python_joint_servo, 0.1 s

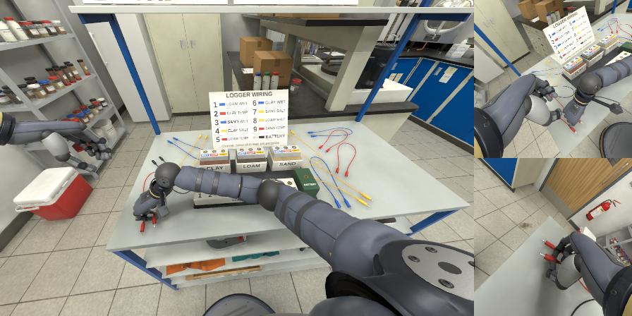R joints 56 2 -67 80 62 -67 -20, 478 162 25, 2 -2 -100, 7 100 -2, 0, tips 18 36 106, 19 56 108, 6 45 63, -10 41 57, -22 41 51. L joints 80 60 -53 107 99 -77 24, 500 201 303, -17 -30 -94, -87 50 0, 26, tips 15 -26 124, 21 -67 125, 4 -67 125, -12 -68 122, -28 -70 109. Torso joints 712. Base. Head -19 43. Camera 129 -27 569, 69 -24 -68, -33 -94 0
right.servo_j([0.970, 0.028, -1.175, 1.395, 1.084, -1.168, -0.354])
right.gripper.move(0.000)
right.move_thumb(0.018, 0.036, 0.106)
right.move_index(0.019, 0.056, 0.108)
right.move_middle(0.006, 0.045, 0.063)
right.move_ring(-0.010, 0.041, 0.057)
right.move_little(-0.022, 0.041, 0.051)
left.servo_j([1.390, 1.055, -0.921, 1.870, 1.730, -1.351, 0.411])
left.gripper.move(0.026)
left.move_thumb(0.015, -0.026, 0.124)
left.move_index(0.021, -0.067, 0.125)
left.move_middle(0.004, -0.067, 0.125)
left.move_ring(-0.012, -0.068, 0.122)
left.move_little(-0.028, -0.070, 0.109)
torso.move(0.712)
base.move(0.000, 0.000, 0.000)
head.move(-0.335, 0.748)

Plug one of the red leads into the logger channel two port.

right.servo_j([1.011, 0.078, -1.194, 1.508, 1.012, -1.224, -0.281])
right.move_thumb(0.020, 0.053, 0.096)
right.move_index(0.023, 0.039, 0.096)
right.move_middle(0.006, 0.044, 0.063)
right.move_ring(-0.011, 0.042, 0.056)
right.move_little(-0.021, 0.042, 0.051)
left.servo_j([1.390, 1.054, -0.921, 1.871, 1.730, -1.351, 0.412])
left.move_thumb(0.015, -0.027, 0.124)
left.move_index(0.021, -0.067, 0.126)
